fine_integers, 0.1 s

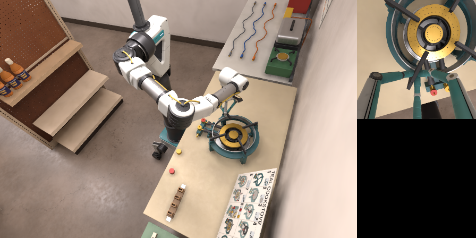R 439 27 184, 0 -2 -100, -65 -76 1, 3, tips 0 -12 199, 7 3 198, -2 3 199. Base. Camera 724 -667 1222, -41 41 -82, 83 54 -14
43875,2654,18381,29350,-10740,172,326,0,-1202,19863,740,310,19768,-222,338,19894,0,0,0

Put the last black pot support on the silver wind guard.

43772,2588,18292,29276,-11297,166,501,-100,598,19163,140,-690,19368,644,-1331,19269,12,8,1
